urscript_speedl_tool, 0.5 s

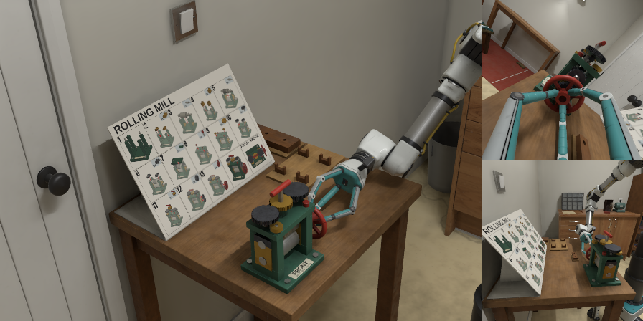R 113 911 1165, -62 14 -78, -79 -17 60, 22, tips 0 -15 199, 15 10 199, -16 10 199. Base. Camera 972, -3 54 84, 100 6 0

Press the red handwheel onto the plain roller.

speedl(in_tool([0.003, 0.001, 0.022, 0.00, 0.00, 0.00]), a=5)
rq_move(222)
set_thumb([0.000, 0.000, 0.000])
set_index([0.000, 0.000, 0.000])
set_middle([0.000, 0.000, 0.000])
set_base([0.000, 0.000, 0.000])
